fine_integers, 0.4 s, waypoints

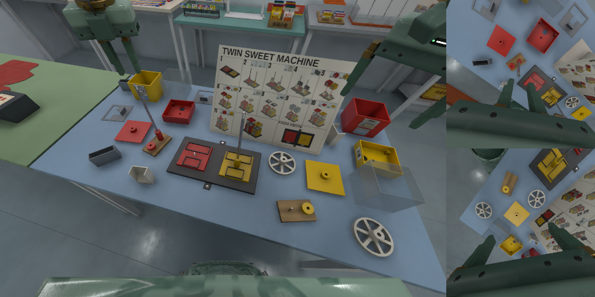R 420 -289 303, -1 1 -100, 75 67 0, 110. L 570 232 290, 2 0 -100, 21 -98 0, 28. Base. Head 0 54. Camera 177 0 496, 59 0 -81, 0 -100 0
41995,-28864,30319,-12804,-28607,-43,11000,57047,23208,29018,31221,3372,382,2826,0,0,0,10,9414

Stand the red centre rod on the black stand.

41980,-28892,30277,-12802,-28598,-42,11000,57202,23869,27665,31110,4504,-103,2526,-6,3,2,14,9415
